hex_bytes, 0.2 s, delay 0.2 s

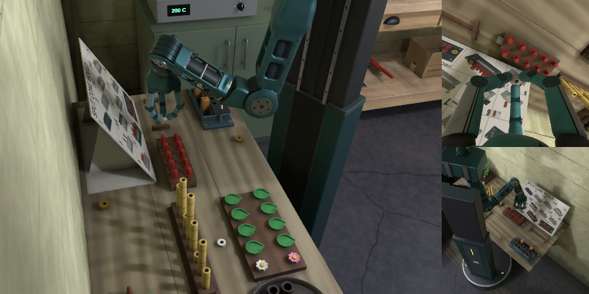R -119 752 1036, -1 100 -1, 24 -1 -97, 16, tips 0 -15 152, 14 8 151, -15 9 152. Base. Camera 1741, 4 64 77, 100 -6 0

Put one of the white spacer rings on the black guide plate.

8F25ED8427EA7F5918FDB80080080080780C812800800800800800800
